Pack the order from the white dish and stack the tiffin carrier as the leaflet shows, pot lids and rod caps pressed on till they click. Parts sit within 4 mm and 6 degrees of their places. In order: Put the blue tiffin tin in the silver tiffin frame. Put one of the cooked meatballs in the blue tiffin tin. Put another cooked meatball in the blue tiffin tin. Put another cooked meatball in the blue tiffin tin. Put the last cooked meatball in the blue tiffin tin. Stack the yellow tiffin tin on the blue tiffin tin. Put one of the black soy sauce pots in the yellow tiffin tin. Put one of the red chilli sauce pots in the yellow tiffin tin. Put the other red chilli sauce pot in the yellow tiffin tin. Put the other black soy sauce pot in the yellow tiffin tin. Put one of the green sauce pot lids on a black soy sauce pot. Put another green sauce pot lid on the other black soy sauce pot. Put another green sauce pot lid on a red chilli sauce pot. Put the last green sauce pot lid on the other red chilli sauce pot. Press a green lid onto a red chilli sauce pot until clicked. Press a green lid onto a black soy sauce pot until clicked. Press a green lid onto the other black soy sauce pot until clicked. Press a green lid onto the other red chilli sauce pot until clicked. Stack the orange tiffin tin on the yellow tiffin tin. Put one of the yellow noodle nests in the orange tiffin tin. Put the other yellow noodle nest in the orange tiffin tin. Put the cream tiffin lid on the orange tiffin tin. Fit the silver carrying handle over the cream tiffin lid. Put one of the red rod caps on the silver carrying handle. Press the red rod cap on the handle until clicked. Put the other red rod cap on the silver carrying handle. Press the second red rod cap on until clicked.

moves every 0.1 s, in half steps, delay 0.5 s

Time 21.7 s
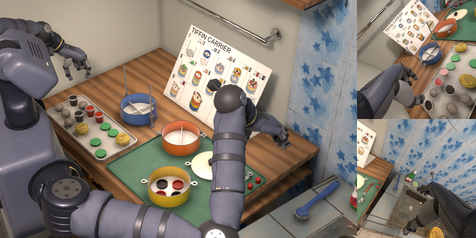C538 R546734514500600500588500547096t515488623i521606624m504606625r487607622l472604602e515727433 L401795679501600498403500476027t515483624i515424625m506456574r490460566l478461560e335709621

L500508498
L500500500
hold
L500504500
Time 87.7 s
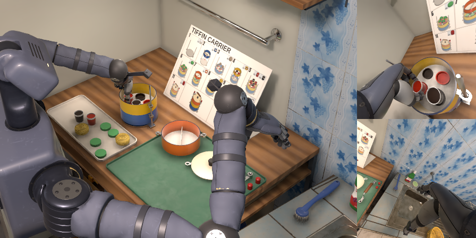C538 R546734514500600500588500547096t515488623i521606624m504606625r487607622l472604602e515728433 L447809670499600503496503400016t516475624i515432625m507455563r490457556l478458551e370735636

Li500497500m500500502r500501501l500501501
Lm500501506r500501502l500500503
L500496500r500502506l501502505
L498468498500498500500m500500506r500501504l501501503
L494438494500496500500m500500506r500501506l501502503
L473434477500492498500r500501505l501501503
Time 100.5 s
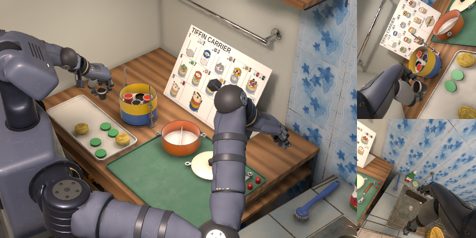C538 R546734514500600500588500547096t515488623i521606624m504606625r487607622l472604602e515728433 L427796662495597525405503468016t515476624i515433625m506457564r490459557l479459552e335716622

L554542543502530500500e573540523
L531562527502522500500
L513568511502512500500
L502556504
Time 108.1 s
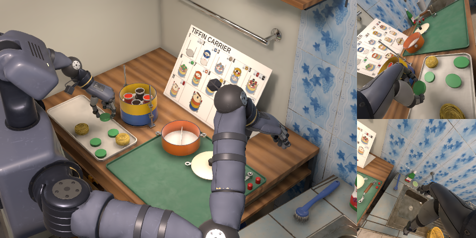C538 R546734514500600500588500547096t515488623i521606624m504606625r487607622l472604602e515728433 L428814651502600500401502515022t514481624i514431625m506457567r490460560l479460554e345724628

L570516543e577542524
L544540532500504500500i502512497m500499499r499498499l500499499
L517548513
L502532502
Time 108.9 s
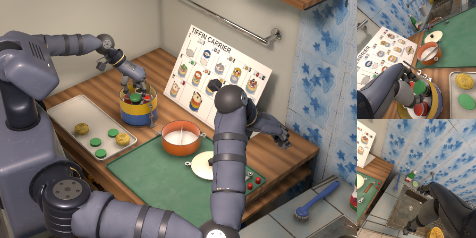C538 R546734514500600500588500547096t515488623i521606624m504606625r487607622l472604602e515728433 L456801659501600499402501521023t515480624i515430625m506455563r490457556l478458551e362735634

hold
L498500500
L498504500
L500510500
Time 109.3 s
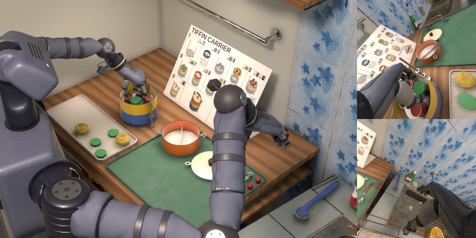C538 R546734513500600500588500547096t515488623i521606624m504606625r487607622l472604602e515728433 L455804659501600499402501521023t515481624i516430625m506455563r490457555l478458551e363736634

hold
hold
hold
Lt500494499i500506499
Lt500501500i500501500
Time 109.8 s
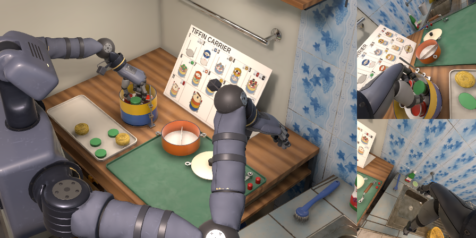C538 R546734514500600500588500547096t515488623i521606624m504606625r487607622l472604602e515728433 L455804659501600500402501521023t515481624i516430625m506455563r490457555l478458551e363736634

Lt500501500i500499500
Lt500502500i500497500
Lt500502500i500497500
hold
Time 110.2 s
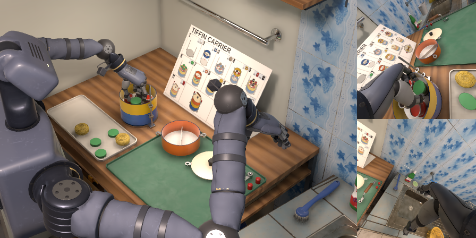C538 R546734513500600500588500547096t515488623i521606624m504606625r487607622l472604602e515728433 L455805659501600500402502521023t515481624i516430625m506455563r490457555l478458551e364737634

Lt501500500i500497500m500501503r500501502l500501501
Lm500501506r501504504l501503503
L496484496502498500500m500500506r500501505l501502506
L488454491t500499500m500500506r500501503l501502505
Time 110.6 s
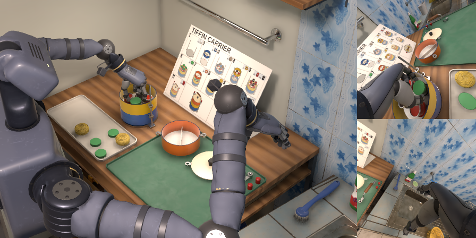C538 R546734514500600500588500547096t515488623i521606624m504606625r487607622l472604602e515728433 L455805659501600499402501521026t514483624i515428625m506455563r490457555l478458551e364737634

L467448476500496500500m500500505r500499504l500500502
L442472453500496500500m500501504r500499503l500500502
L427504439500496500500r500499503
L425528437498494500500r500500502
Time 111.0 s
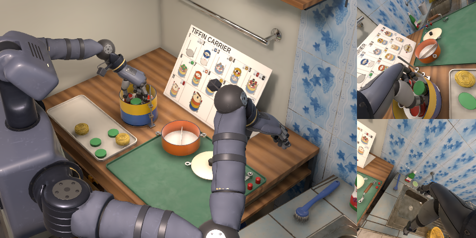C538 R546734514500600500588500547096t515488623i521606624m504606625r487607622l472604602e515728433 L455806659501600500402501521028t515484624i515425625m506456566r490459558l478459552e364737634

L437550447498494500500m500500501l501500502
L456568460500496500500r500501501
L475574475500496500500r500501501
L487568489r500501501
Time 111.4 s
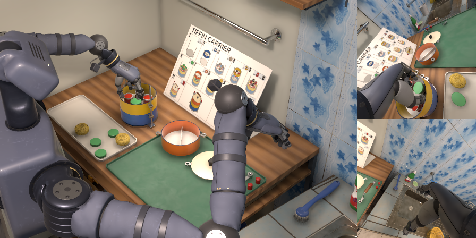C538 R546734514500600500588500547096t515488623i521606624m504606625r487607622l472604602e515728433 L449798654501600501402501519028t515483624i515424625m506456573r490459563l478461557e354730632

L496548496500498500500
hold
L500504500
hold
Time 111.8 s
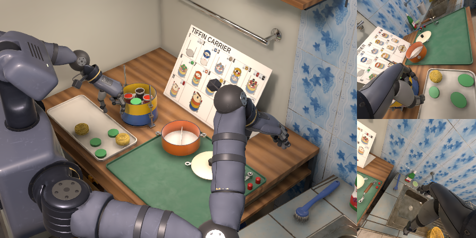C538 R546734513500600500588500547096t515488623i521606624m504606625r487607622l472604602e515728433 L435807643501600501401501515027t515483624i515424625m506457574r490459565l479461559e344724628

hold
L500518500498500502500t500503500i500496500
L500536500
L500540500t500502500
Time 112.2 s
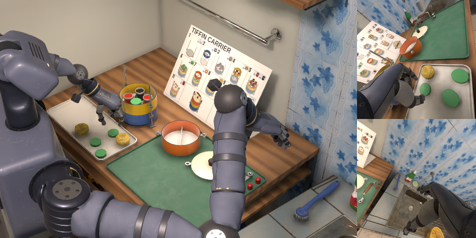C538 R546734514500600500588500547096t515488623i521606624m504606625r487607622l472604602e515728433 L434818641501600500401501513027t515483624i515424625m506457574r490460566l479461560e346726629

L500534500
L500528500
L500520500
L500510500
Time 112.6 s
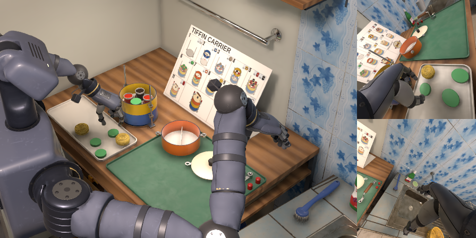C538 R546734513500600500588500547096t515488623i521606624m504606625r487607622l472604602e515728433 L434819641501600500401501513028t515484624i515423625m506457574r490460566l479461560e347727629

hold
hold
Lt500494500i500505500
hold
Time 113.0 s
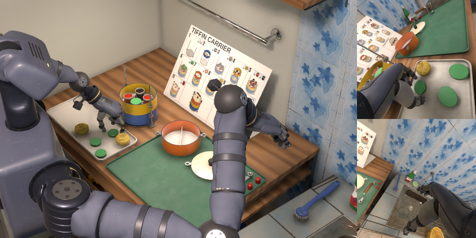C538 R546734514500600500588500547096t515488623i521606624m504606625r487607622l472604602e515728433 L434827641500600500401501513032t515485624i515420625m506457574r490460566l479461560e350731630

Li500505500
Lt500496500i500505500
L500502500t500496500i500505500
Lt500496500i500505500
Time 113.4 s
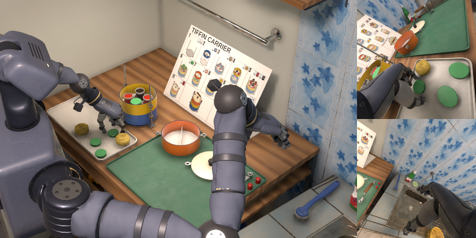C538 R546734513500600500588500547096t515488623i521606624m504606625r487607622l472604602e515728433 L434828641500600500401500513032t515486624i515421625m506457574r490460566l479461560e350731630

Lt500497500i500502500
Lt501493499i501506499m500500498r500500499l500500499
Lt501489498i501510498m500500497r500500497l500500497
Lt501488498i501511498m500500497
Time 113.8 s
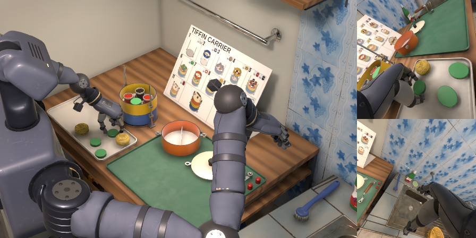C538 R546734513500600500588500547096t515488623i521606624m504606625r487607622l472604602e515728433 L434828641500600500401500513024t515481625i515427625m506457574r490460566l479461560e350731630

L500486500t501487497i501512497m500500497r500500497l501500497
L500460500m500500497r500500497
L500430500m500500497l501499498
L500410500500498498500t500488498m500500497r500500497l500500498
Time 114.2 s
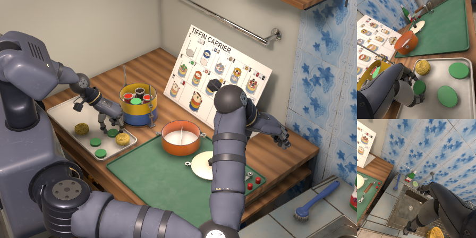C538 R546734513500600500588500547096t515488623i521606624m504606625r487607622l472604602e515728433 L434828641500600500401500513023t515480625i515428626m506457573r490460565l479461559e350731630

L504404508500496500500
L513406519500496500500m500500497r500499497l500500498
L526418539498496500500
L537436558498496500500m500500497l500499498
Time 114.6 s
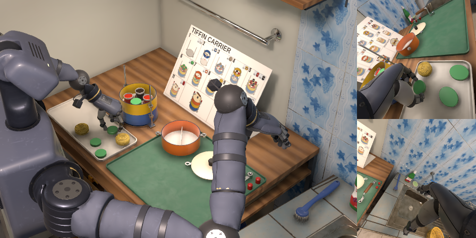C538 R546734514500600500588500547096t515488623i521606624m504606625r487607622l472604602e515728433 L434822641500600500401500513021t515479624i515429625m507456569r490460561l479461555e349729630

L547458572498496500500m500499498r499499499
L552480580500496500500
L556494581500496500500
L556502583502496500500r500499499l500499499e573538525
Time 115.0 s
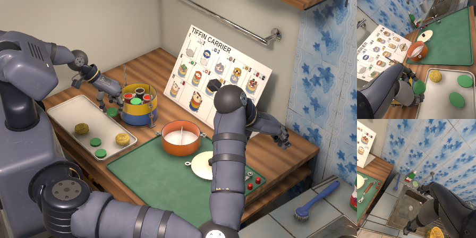C538 R546734513500600500588500547096t515488623i521606624m504606625r487607622l472604602e515728433 L435802644501600500401501511021t515479624i515429625m507456565r490459558l479460553e343722627

L552512578502496500500
L545522570502496498500
L532538551502496500500
L517544529502496500500
